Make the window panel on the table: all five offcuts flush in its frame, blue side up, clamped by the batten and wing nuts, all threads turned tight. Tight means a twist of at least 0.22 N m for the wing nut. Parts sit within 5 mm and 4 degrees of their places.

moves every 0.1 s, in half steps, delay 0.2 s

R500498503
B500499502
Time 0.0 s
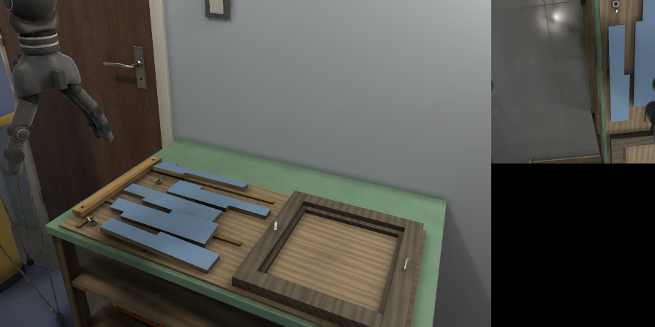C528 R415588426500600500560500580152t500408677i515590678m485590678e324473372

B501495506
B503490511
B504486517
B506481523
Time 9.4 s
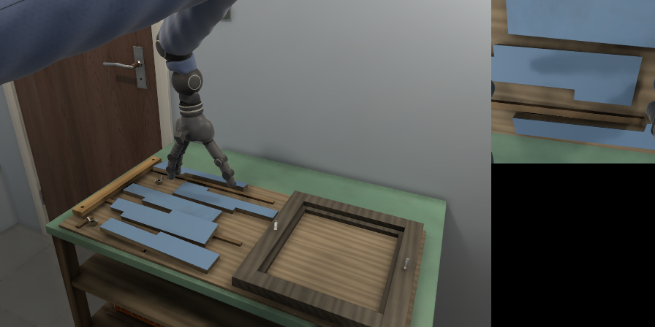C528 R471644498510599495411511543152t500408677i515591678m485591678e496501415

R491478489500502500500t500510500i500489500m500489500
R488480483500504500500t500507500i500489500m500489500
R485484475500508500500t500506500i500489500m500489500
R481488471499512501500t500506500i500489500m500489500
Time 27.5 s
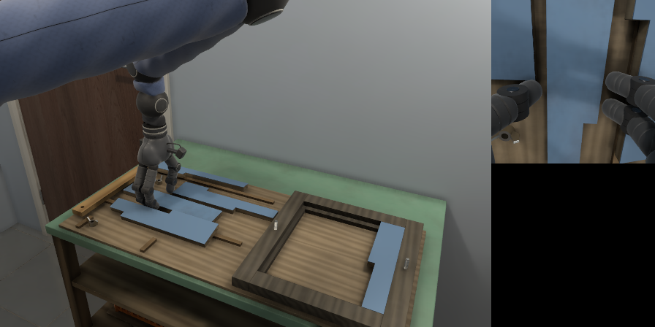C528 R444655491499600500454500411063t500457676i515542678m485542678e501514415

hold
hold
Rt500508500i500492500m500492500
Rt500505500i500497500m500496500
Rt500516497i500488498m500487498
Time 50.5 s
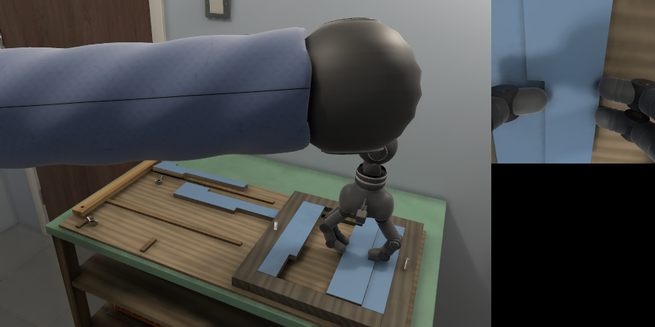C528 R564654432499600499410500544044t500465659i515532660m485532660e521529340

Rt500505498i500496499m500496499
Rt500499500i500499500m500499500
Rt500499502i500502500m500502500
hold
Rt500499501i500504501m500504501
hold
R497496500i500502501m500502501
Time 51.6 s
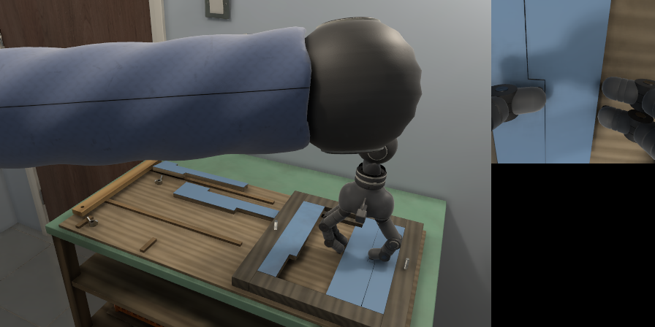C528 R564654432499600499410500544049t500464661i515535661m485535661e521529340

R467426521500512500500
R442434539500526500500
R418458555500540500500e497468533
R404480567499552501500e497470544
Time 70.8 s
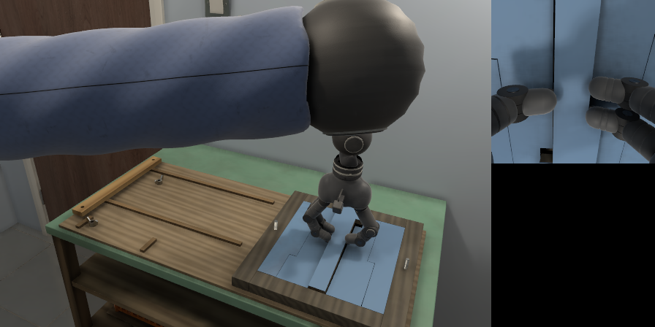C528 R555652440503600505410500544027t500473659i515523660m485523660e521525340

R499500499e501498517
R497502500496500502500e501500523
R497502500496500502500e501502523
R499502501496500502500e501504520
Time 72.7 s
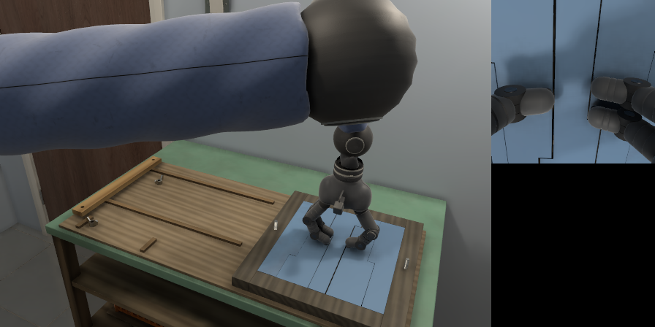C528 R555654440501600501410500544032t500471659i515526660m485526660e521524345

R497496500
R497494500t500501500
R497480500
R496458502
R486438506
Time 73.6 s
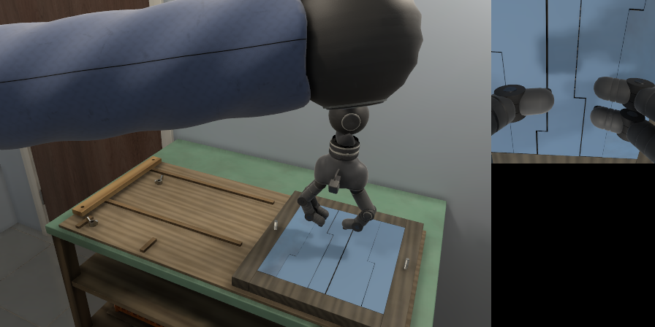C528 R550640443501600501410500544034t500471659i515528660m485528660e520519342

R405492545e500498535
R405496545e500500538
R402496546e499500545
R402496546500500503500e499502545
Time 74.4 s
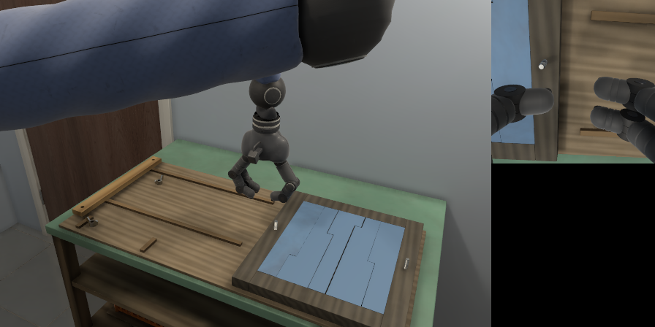C528 R510637463501600501410500544034t500471659i515528660m485528660e518514358

R404498544e491504563
R402496546e489506564
R405498545e487506567
R405498545500500503500e484504567
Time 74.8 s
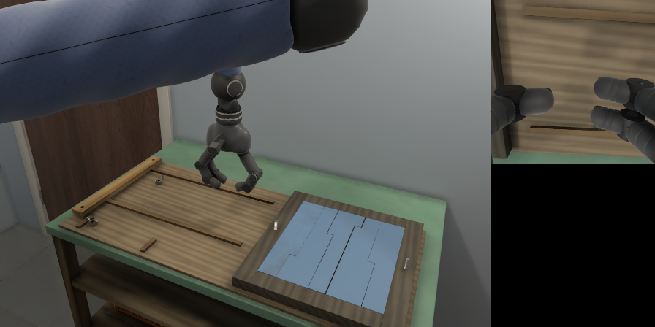C528 R489636473501600501410500544034t500471659i515528660m485528660e516514372

R402496546e481504570
R402496546e478506573
R404498547e474508577
R404498547e473508576
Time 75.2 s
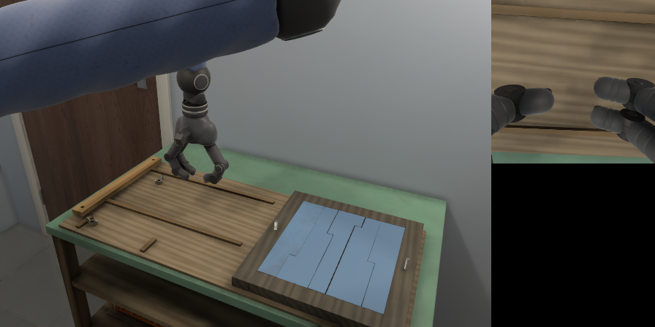C528 R471637482500600501410499544034t500471659i515528660m485528660e513514388

R402498546e470504573
R402498546e457484581
R404498544e449468581
R404496547e452484578
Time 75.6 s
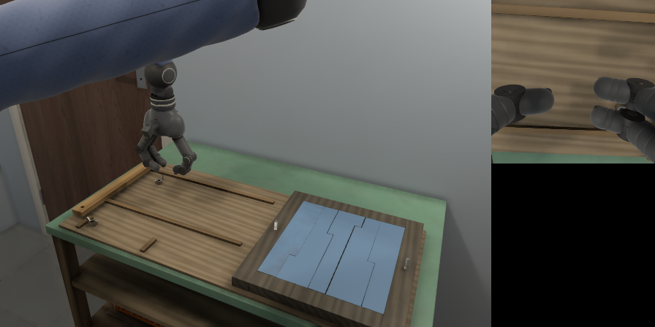C528 R448637493499600501410499544034t500471659i515528660m485528660e506514406

R405498545e456506574
R405502545e454510572
R408506545e450512571
R422516536e457520561
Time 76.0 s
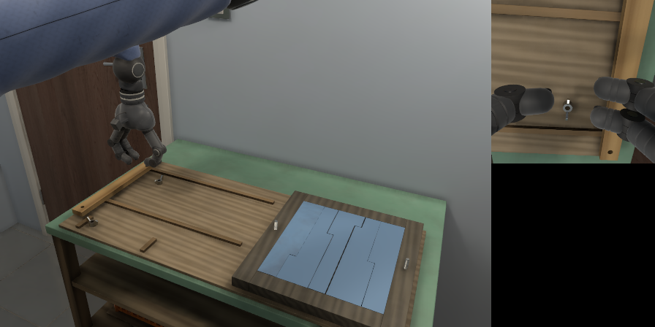C528 R427637503499600501410499544034t500471659i515528660m485528660e494510424

R446532523
R472530512
R489516503
R497502500501500501500
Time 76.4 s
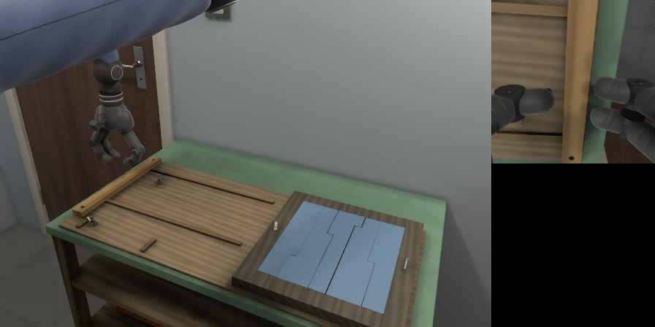C528 R413641510500600500410499544034t500471659i515528660m485528660e484513438

hold
hold
hold
hold
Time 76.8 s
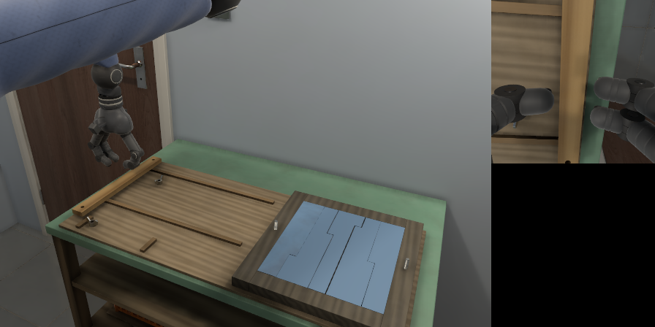C528 R412643511499600501410498544034t500471659i515528660m485528660e484515439

R499498499
hold
R499498499
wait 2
R497520500
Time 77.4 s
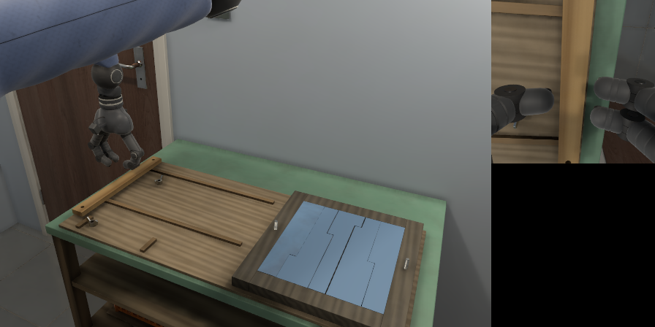C528 R412643510499600501410498544034t500471659i515528660m485528660e484515439

R497542500
R497548500
R496542502e500530508
R494534500e497522509
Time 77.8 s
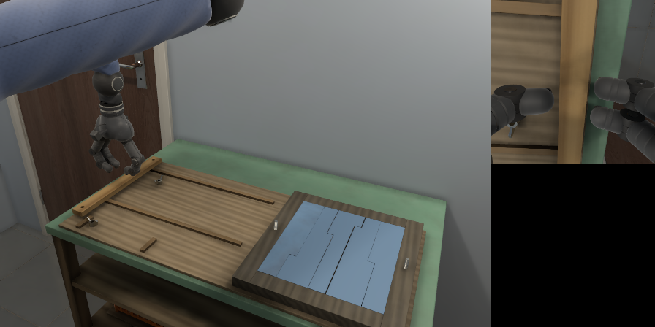C528 R412649510499600501410498544034t500471659i515528660m485528660e484519440

R496522499
R497512497
hold
R497498500
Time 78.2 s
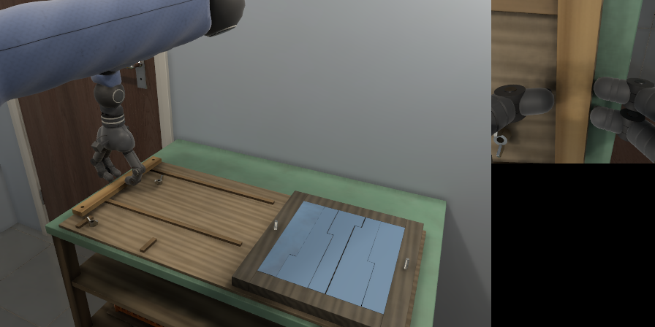C528 R412656510499600501410498544034t500471659i515528660m485528660e484524441

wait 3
Rt500508500i500491500m500491500
Rt500501499i500499499m500499499
Rt500503498i500498499m500497499
Rt500499499i500499499
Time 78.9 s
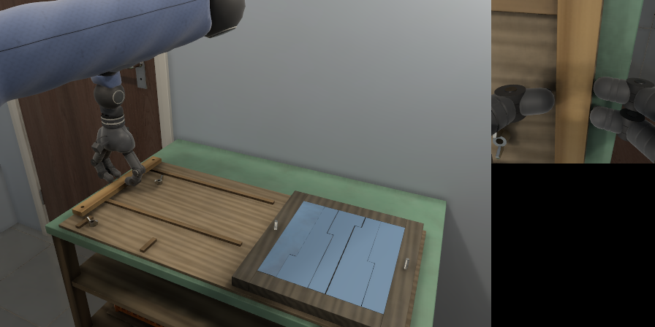C528 R412656510499600501410498544031t500473659i515526660m485526660e484524441

Rt500502499i500496499m500496499
Rt500504499i500495499m500495499
Rt500505498i500495499m500495499
hold
Rt500506497i500495498m500494498
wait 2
R499478501
R500454500
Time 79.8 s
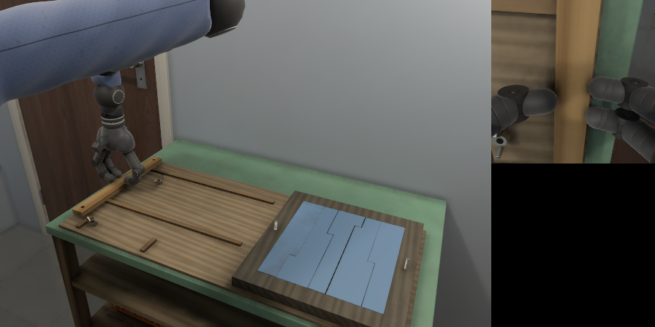C528 R412656510499600501410498544026t500474658i515523660m485523660e484524441

R508428494500498500500
R524416487500496500500e517444464
R554422471500490500500e533444441
R582444456497484500500e547456424
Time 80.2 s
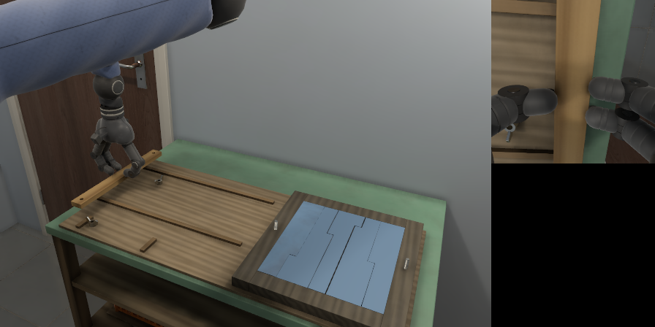C528 R413648510499600501410498544026t500474658i515523660m485523660e485519439

R602470447497476500500e554470413
R606488446500468500500e554482411
R606498443500462500500e550490412
R606498443499458499500e545486411
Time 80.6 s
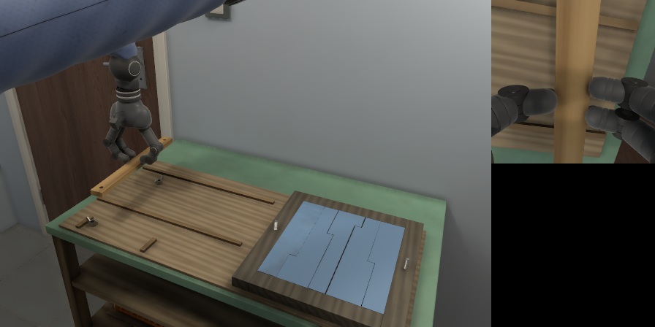C528 R430635501499600501405498532026t500474658i515523660m485523660e494508423

R606496446499458499500e538488415
R606496446499458499500e536492415
R609498443499456499500e531490414
R607498444499456499500e527488416
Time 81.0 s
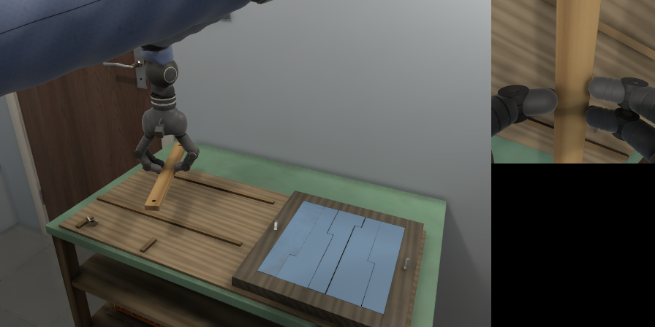C528 R453635489498600500400498502026t500474658i515523660m485523660e504505403

R604496444500458497500e523490420
R607496444500458497500e521492419
R604496444499458499500e517494426
R607496444499456499500e520514423
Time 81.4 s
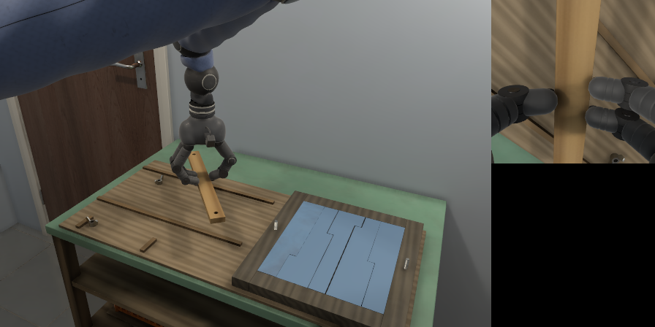C528 R478635476499600500405499469026t500474658i515523660m485523660e511502383

R607496444500456497500e523528420
R606498443501458499500e516522427
R607496444500458497500e512518435
R607496444500458497500e514530436
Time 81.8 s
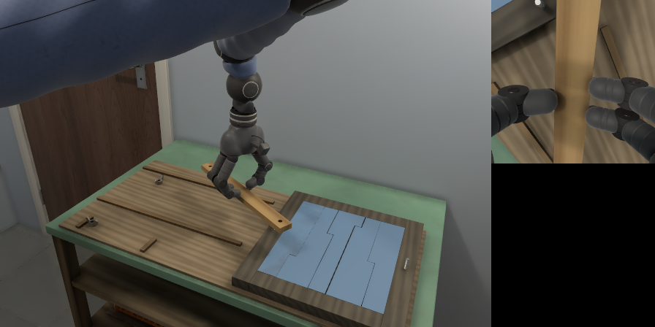C528 R502636464499600500420499440026t500474658i515523660m485523660e515504366

R604498444499460499500
R604498444499466499500
R607498444500474497500
R602500447500482497500
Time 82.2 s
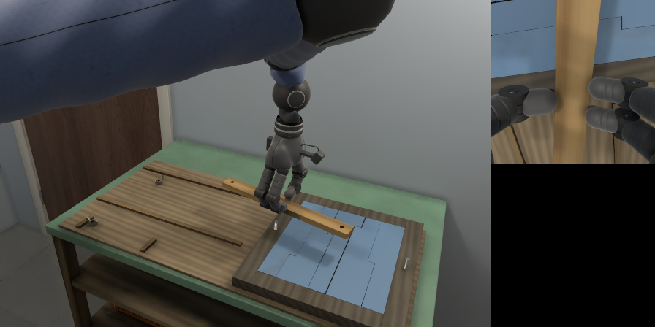C528 R526636451499600499442499418026t500474658i515523660m485523660e517508351

R586510455500490497500e508532474
R567520467500496497500e509542481
R539528479
R512528493
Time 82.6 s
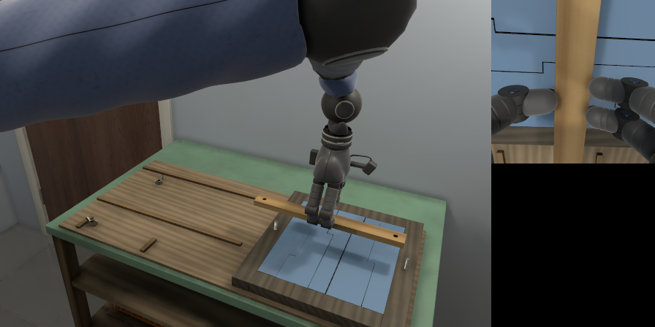C528 R549637440499600499455499410026t500474658i515523660m485523660e518511343

R499514501
hold
hold
hold
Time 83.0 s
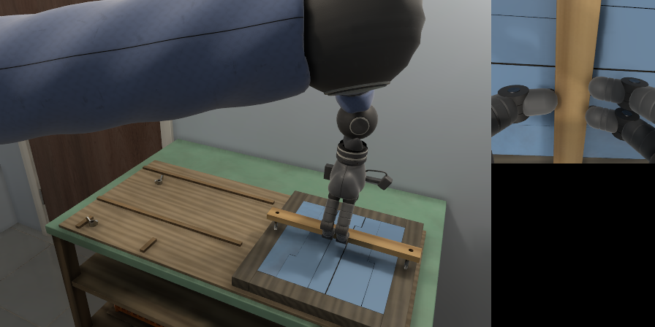C528 R554643437500600499456499410026t500474658i515523660m485523660e519516342

hold
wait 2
R496494502
hold
hold
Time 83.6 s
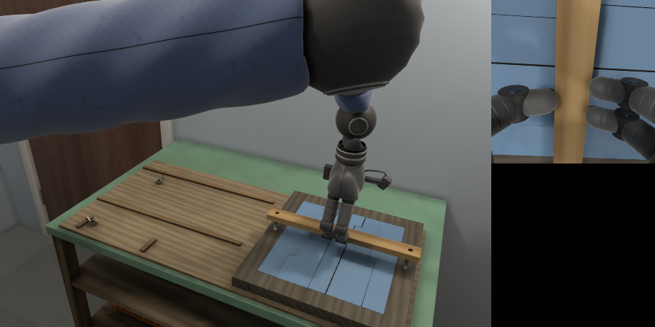C528 R554643437500600499456499410026t500474658i515523660m485523660e519516342

hold
R496504499501498501500
R496510499
R497510500
R497506500
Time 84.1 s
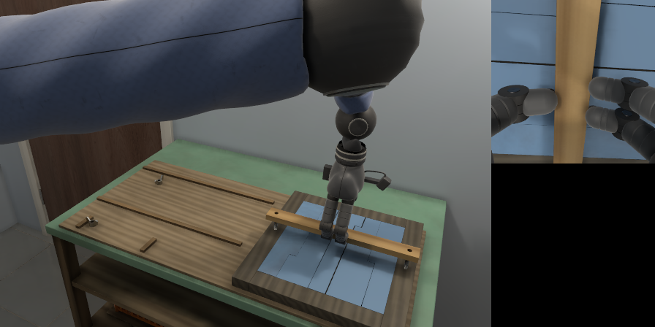C528 R554644437500600500456500410026t500474658i515523660m485523660e519516342

R497504500
R497500500
R497498500
hold
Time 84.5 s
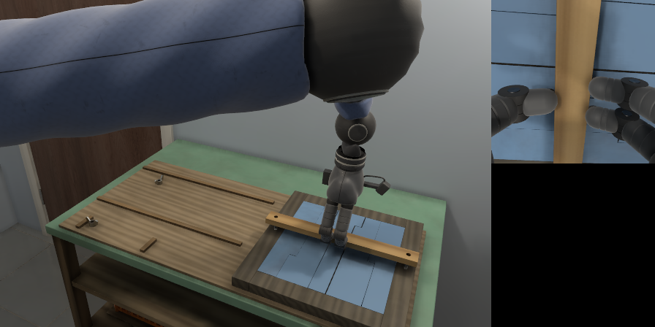C528 R554646437500600500456500410026t500474658i515523660m485523660e519518342

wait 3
R497504500
R497512500
R499514499
R499512499
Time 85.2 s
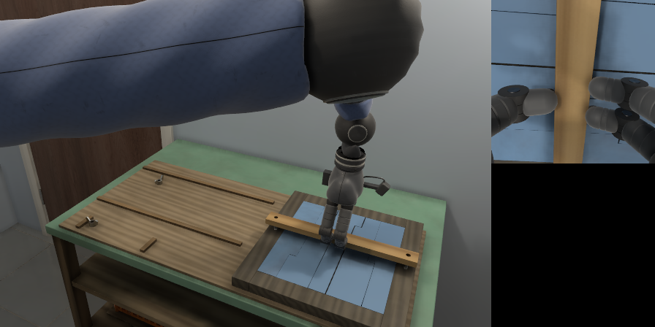C528 R554647437500600500456500410026t500474658i515523660m485523660e520518342

R497510500
R497506500e504524504
R497502500e504526498
Re503522500
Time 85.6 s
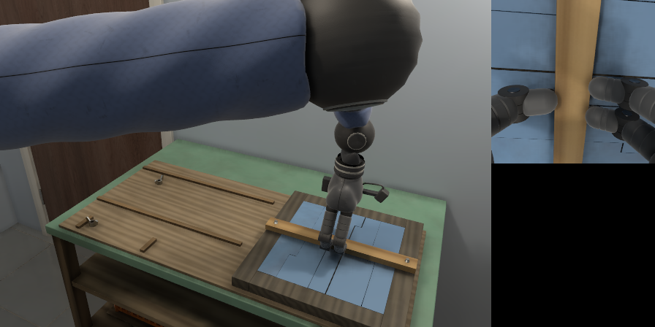C528 R554651437499600500456500410026t500474658i515523660m485523660e520520343

hold
R497496500
hold
hold
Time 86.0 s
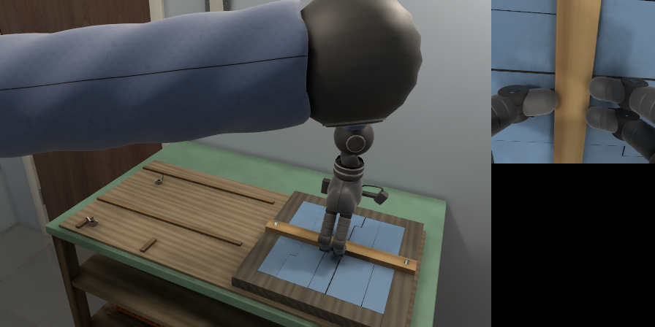C528 R554652437499600500456500410026t500474658i515523660m485523660e520523342

Rt500505498i500496499m500496498
Rt500502499i500499499m500498499
Rt500499500i500501500m500501500
Rt500498500i500502500m500502500
Rt500496500i500504500m500504500
Ri500504500m500505500
hold
Ri500502500m500502500
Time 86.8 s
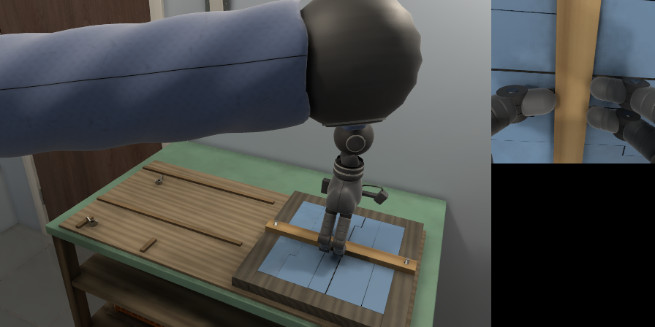C528 R554652437500600500456500410030t500472658i515525660m485525660e520523342

hold
R497494500
R497490500
R496470502
R490448505500498500500
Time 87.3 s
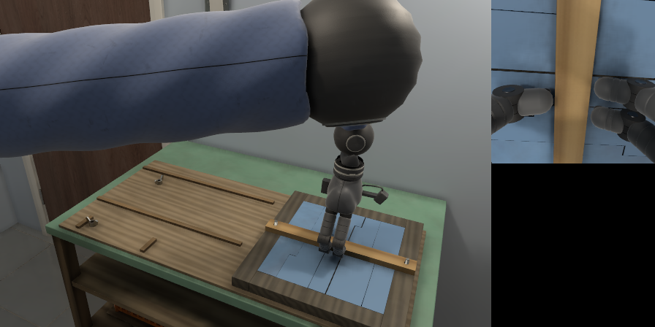C528 R554652437500600500456500410035t500470658i515528660m485528660e520523342

R467438521500494500500
R439444539499490501500t500505500i500496500m500496500
R417462556499482501500t500506500i500495500m500495500
R403482565499474501500i500495500m500495500e498484555
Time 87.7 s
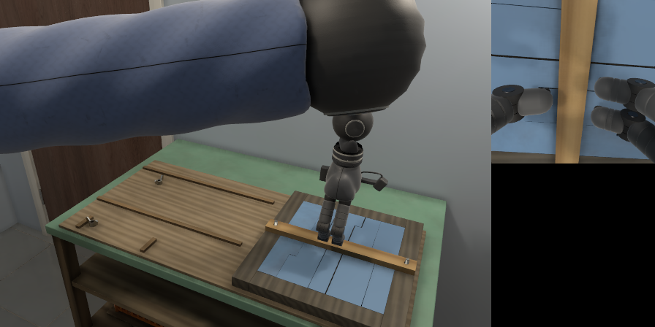C528 R551643439500600500458500409036t500470658i515528660m485528660e520519341

R396494570497466500500t500503500i500495500m500495500
R397496568497460500500t500502500
R397496568499456501500t500502500
R396496567500456500500t500502499i500497499m500497499e491490574
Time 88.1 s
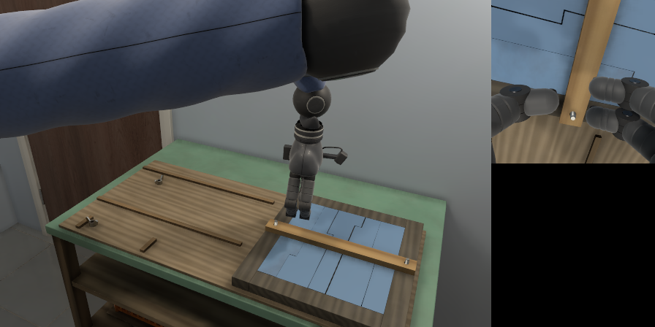C528 R531638453500600499476499403024t500476659i515523660m485523660e519515352

R395498568500454500500t500501500i500499500m500499500e487486578
R397498568499454501500i500501500e483490585
R397498568499456501500i500501500m500501500e481494584
R397496568500456500500m500501500e477492586
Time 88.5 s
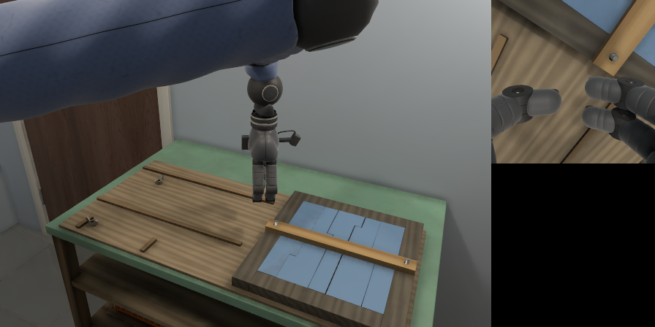C528 R509638468501600498510498401019t500478658i515520660m485520660e517511369

R397496568500456500500e472494591
R397498568500454500500e468494593
R395498568500454500500e462496596
R397496568500456500500e458496595
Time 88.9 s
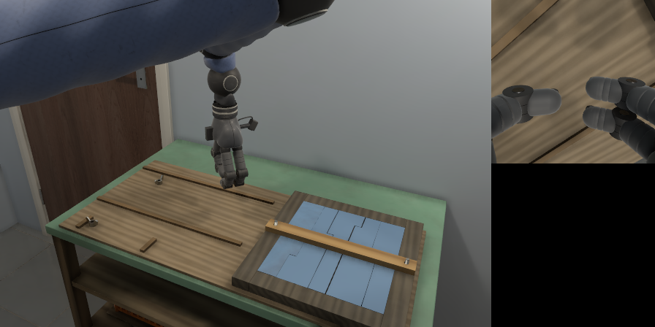C528 R487638483502600497543497410020t500478659i515520660m485520660e511509389

R397496568500456500500e453496593
R397498568500456500500e451496591
R397500568500462500500e445498591
R399504567500468500500
